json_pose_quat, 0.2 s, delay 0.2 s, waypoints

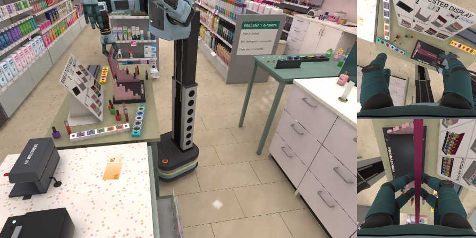R 404 -54 1160, -9 4 -100, 93 -37 -10, 1, tips 19 -8 130, 19 9 130, -19 9 130, -19 -8 130. L 503 88 1382, 0 0 -100, 0 -100 0, 112, tips 19 66 131, 19 -66 131, -19 -66 131, -19 66 131. Base. Camera 737 1251 1610, -44 -69 -58, -85 52 3
{"right": {"position": [0.404, -0.054, 1.160], "rotation": [0.041, -0.826, -0.561, 0.028], "gripper": 0.001, "thumb": [0.019, -0.008, 0.130], "index": [0.019, 0.009, 0.130], "middle": [-0.019, 0.009, 0.130], "ring": [-0.019, -0.008, 0.130]}, "left": {"position": [0.503, 0.088, 1.382], "rotation": [0.000, -1.000, 0.000, 0.001], "gripper": 0.112, "thumb": [0.019, 0.066, 0.131], "index": [0.019, -0.066, 0.131], "middle": [-0.019, -0.066, 0.131], "ring": [-0.019, 0.066, 0.131]}, "base": [0.000, 0.000, 0.000]}

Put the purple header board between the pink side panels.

{"right": {"position": [0.405, -0.055, 1.148], "rotation": [0.042, -0.826, -0.562, 0.028], "gripper": 0.000, "thumb": [0.019, 0.020, 0.113], "index": [0.019, -0.032, 0.095], "middle": [-0.019, -0.031, 0.096], "ring": [-0.019, 0.032, 0.096]}, "left": {"position": [0.502, 0.089, 1.382], "rotation": [0.000, -1.000, 0.000, 0.000]}, "base": [0.000, -0.001, 0.000]}
